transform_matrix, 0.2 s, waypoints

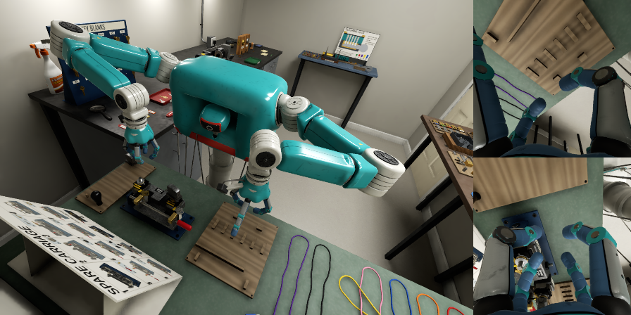R 352 -134 152, 0 0 -100, -53 85 0, 38, tips 0 -26 123, 26 0 123, 0 26 123, -26 0 123. L 374 271 170, 0 0 -100, 0 -100 0, 27, tips 0 20 111, 95 0 110, 0 -20 111, -96 0 109. Base. Camera 750 343 661, -73 -26 -64, -43 89 14
right matrix: -0.850 -0.527 -0.002 0.352 -0.527 0.850 0.002 -0.134 0.001 0.003 -1.000 0.152; gripper: 0.038; thumb: 0.000 -0.026 0.123; index: 0.026 0.000 0.123; middle: 0.000 0.026 0.123; ring: -0.026 0.000 0.123
left matrix: 1.000 0.003 0.005 0.374 0.003 -1.000 -0.001 0.271 0.005 0.001 -1.000 0.170; gripper: 0.027; thumb: 0.000 0.020 0.111; index: 0.095 0.000 0.110; middle: 0.000 -0.020 0.111; ring: -0.096 0.000 0.109
base: 0.000 0.000 0.000

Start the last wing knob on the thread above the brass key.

right matrix: -0.818 -0.575 0.001 0.311 -0.575 0.818 0.001 -0.232 -0.002 0.000 -1.000 0.122; ring: -0.027 0.000 0.123
left matrix: 1.000 0.003 0.006 0.374 0.003 -1.000 0.000 0.272 0.006 0.000 -1.000 0.171; index: 0.096 0.000 0.109; ring: -0.096 0.000 0.110
